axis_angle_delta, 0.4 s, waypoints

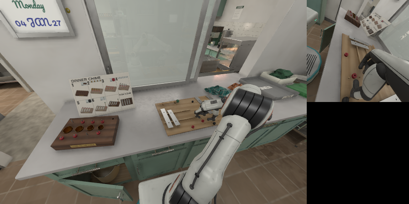R 461 -358 951, 2 4 -100, 48 88 5, 28, tips 23 32 155, 23 101 157, 9 62 105, -14 57 94, -30 56 84. Base. Camera 25 136 1563, 75 -17 -64, -21 -98 0

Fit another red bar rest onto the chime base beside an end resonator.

position: 0.0 0.2 0.0; gripper: 2.8; thumb: 0.0 -0.1 0.1; index: 0.0 -0.1 0.0; middle: 0.0 0.0 0.0; ring: 0.0 0.0 0.0; little: 0.0 0.0 0.0
base: 0.0 0.0 0.0
